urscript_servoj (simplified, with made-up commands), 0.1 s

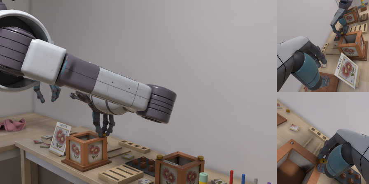R joints 76 22 -93 115 28 -83 84, 546 132 152, 1 2 -100, 97 22 2, 12, tips 22 42 153, 34 74 155, 8 76 154. L joints 133 111 -129 121 104 -51 -40, 434 474 271, 13 -12 -98, -71 68 -17, 36, tips 22 -30 153, 34 -86 155, 9 -86 154. Torso joints 561. Base. Camera -369 -1225 652, 63 76 -18, 77 -64 2
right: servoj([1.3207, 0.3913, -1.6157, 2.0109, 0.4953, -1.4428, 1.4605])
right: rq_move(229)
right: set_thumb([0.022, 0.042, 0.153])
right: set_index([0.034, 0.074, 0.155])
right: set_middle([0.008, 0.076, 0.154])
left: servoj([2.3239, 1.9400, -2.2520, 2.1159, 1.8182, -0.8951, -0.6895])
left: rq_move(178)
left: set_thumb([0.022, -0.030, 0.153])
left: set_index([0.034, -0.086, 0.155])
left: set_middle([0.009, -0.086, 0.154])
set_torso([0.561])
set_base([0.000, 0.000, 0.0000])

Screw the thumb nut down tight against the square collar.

right: servoj([1.2672, 0.2887, -1.5724, 1.9569, 0.4638, -1.7501, 1.7322])
right: rq_move(255)
right: set_thumb([0.023, 0.063, 0.146])
right: set_index([0.032, 0.062, 0.150])
right: set_middle([0.008, 0.067, 0.150])
left: servoj([2.3231, 1.9385, -2.2545, 2.1162, 1.8169, -0.8931, -0.6880])
left: rq_move(177)
set_base([0.000, 0.000, -0.0001])
